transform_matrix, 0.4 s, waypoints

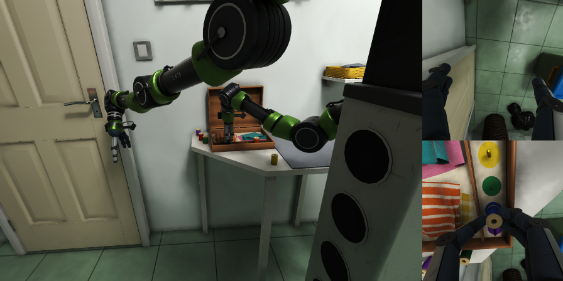R 574 189 833, 0 0 -100, -100 0 0, 16, tips 0 -17 145, 12 17 146, -12 17 146. L 530 683 818, 0 0 -100, -100 0 0, 126, tips 0 75 145, 12 -74 147, -12 -74 147. Base. Camera -313 316 1200, 92 -5 -39, -7 -100 -4
right matrix: -0.004 -1.000 0.001 0.574 -1.000 0.004 0.001 0.189 -0.001 -0.001 -1.000 0.833; gripper: 0.016; thumb: 0.000 -0.017 0.145; index: 0.012 0.017 0.146; middle: -0.012 0.017 0.146
left matrix: 0.001 -1.000 -0.003 0.530 -1.000 -0.001 -0.003 0.683 0.003 0.003 -1.000 0.818; gripper: 0.126; thumb: 0.000 0.075 0.145; index: 0.012 -0.074 0.147; middle: -0.012 -0.074 0.147
base: 0.000 0.000 0.000

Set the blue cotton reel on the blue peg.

right matrix: -0.005 -1.000 0.001 0.574 -1.000 0.005 0.002 0.189 -0.002 -0.001 -1.000 0.829; gripper: 0.002; thumb: 0.000 -0.005 0.141; index: 0.012 0.008 0.143; middle: -0.012 0.006 0.143
